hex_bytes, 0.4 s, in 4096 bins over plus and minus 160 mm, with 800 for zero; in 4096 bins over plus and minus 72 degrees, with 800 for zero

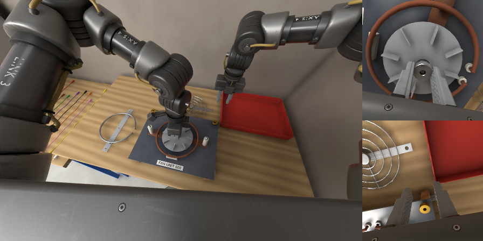R 202 423 416, 0 100 0, 97 0 -23, 36. L -16 459 253, 0 100 0, 14 0 99, 27. Base. Head 3 55. Camera 583, 0 82 57, 100 0 0

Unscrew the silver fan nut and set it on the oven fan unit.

800800800800800800ACD7FE8057FE7FC807252CB3800800800800800
